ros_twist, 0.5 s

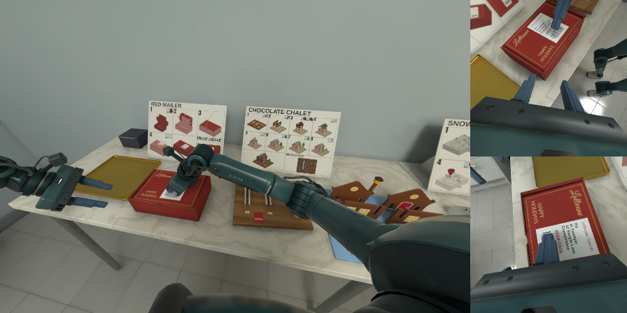R 542 62 898, 34 56 -76, 87 -49 3, 0. L 544 248 933, 10 -68 -73, -98 7 -20, 50. Base. Camera 112 -28 1316, 76 -26 -59, -33 -95 0

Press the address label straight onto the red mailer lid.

right_twist: {linear: {x: -0.007, y: 0.006, z: -0.023}, angular: {x: 0.00, y: 0.00, z: 0.00}}
right_gripper: {position: 0.000}
left_twist: {linear: {x: 0.013, y: 0.041, z: 0.008}, angular: {x: 0.05, y: 0.36, z: 0.09}}
left_gripper: {position: 0.050}
cmd_vel: {linear: {x: 0.000, y: 0.000}, angular: {z: 0.000}}
